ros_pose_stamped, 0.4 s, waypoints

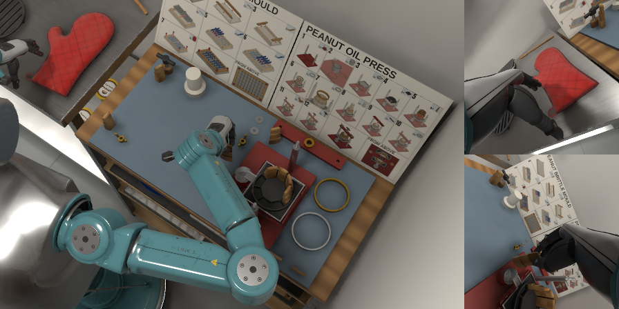R 400 -347 209, 7 -25 -97, 98 17 2, 4, tips 15 37 124, 24 58 125, 6 56 125. L 415 281 121, 0 0 -100, -100 0 0, 96, tips 15 12 123, 21 -106 124, 4 -106 125. Base. Camera -57 -578 1387, 34 16 -92, 42 -91 -1
right_pose: {position: {x: 0.3999, y: -0.3466, z: 0.2091}, orientation: {x: 0.639, y: 0.759, z: -0.074, w: 0.106}}
right_gripper: {position: 0.0044}
right_thumb: {thumb_x: 0.0151, thumb_y: 0.0373, thumb_z: 0.1243}
right_index: {index_x: 0.0235, index_y: 0.0578, index_z: 0.1250}
right_middle: {middle_x: 0.0061, middle_y: 0.0557, middle_z: 0.1251}
left_pose: {position: {x: 0.4149, y: 0.2814, z: 0.1214}, orientation: {x: 0.707, y: -0.707, z: 0.001, w: 0.001}}
left_gripper: {position: 0.0960}
left_thumb: {thumb_x: 0.0151, thumb_y: 0.0120, thumb_z: 0.1231}
left_index: {index_x: 0.0212, index_y: -0.1057, index_z: 0.1242}
left_middle: {middle_x: 0.0041, middle_y: -0.1062, middle_z: 0.1253}
base: {forward: 0.0000, left: 0.0000, turn_left: 0.000}

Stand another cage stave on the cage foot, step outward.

right_pose: {position: {x: 0.3708, y: -0.4386, z: 0.2501}, orientation: {x: 0.546, y: 0.827, z: -0.064, w: 0.116}}
right_gripper: {position: 0.0000}
right_thumb: {thumb_x: 0.0158, thumb_y: 0.0469, thumb_z: 0.1215}
right_index: {index_x: 0.0228, index_y: 0.0533, index_z: 0.1234}
right_middle: {middle_x: 0.0057, middle_y: 0.0504, middle_z: 0.1225}
left_pose: {position: {x: 0.4150, y: 0.2814, z: 0.1216}, orientation: {x: 0.707, y: -0.707, z: 0.000, w: 0.000}}
left_thumb: {thumb_x: 0.0151, thumb_y: 0.0119, thumb_z: 0.1231}
left_middle: {middle_x: 0.0041, middle_y: -0.1061, middle_z: 0.1253}
base: {forward: 0.0000, left: -0.0001, turn_left: 0.000}
